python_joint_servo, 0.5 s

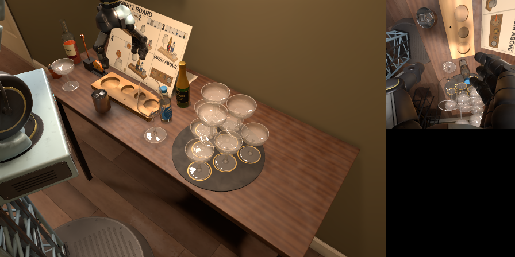R joints -36 20 9 128 -13 36 45, 420 315 254, 2 -9 -100, 99 17 0, 111, tips 0 -67 176, 30 57 178, 0 67 178, -30 56 178. Torso joints 605. Base. Camera 223 -586 832, 32 61 -72, 89 -46 0
arm.servo_j([-0.624, 0.354, 0.159, 2.235, -0.228, 0.622, 0.794])
arm.gripper.move(0.111)
arm.move_thumb(0.000, -0.067, 0.176)
arm.move_index(0.030, 0.057, 0.178)
arm.move_middle(0.000, 0.067, 0.178)
arm.move_ring(-0.030, 0.056, 0.178)
torso.move(0.605)
base.move(0.000, 0.000, 0.000)

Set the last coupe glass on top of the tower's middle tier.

arm.servo_j([-0.797, 0.452, 0.209, 2.189, -0.241, 0.565, 1.027])
arm.move_index(0.030, 0.056, 0.178)
